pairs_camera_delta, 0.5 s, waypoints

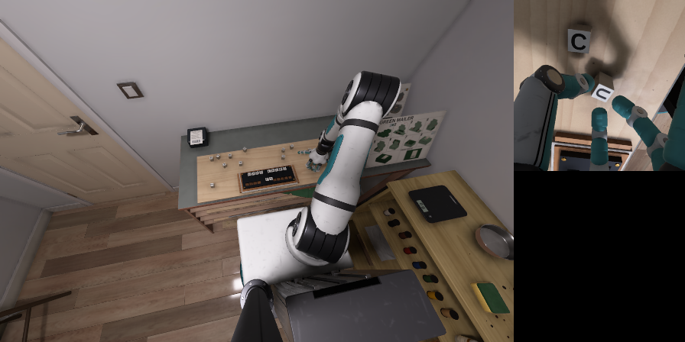R 339 -30 1030, 0 50 86, -53 73 -43, 28, tips 0 -22 146, 112 -37 129, 13 18 146, -13 18 146, -112 -36 129. Base. Head -10 60. Camera 1748, 0 -50 -87

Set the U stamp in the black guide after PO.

position x=+0 y=+5 z=+10 grip=-15 thumb thumb_x=+0 thumb_y=+7 thumb_z=+0 index index_x=+1 index_y=+0 index_z=+0 middle middle_x=-4 middle_y=-6 middle_z=+0 ring ring_x=+5 ring_y=-6 ring_z=+0 little little_x=-1 little_y=+0 little_z=+0 | head pan=-0.1 tilt=+0.0
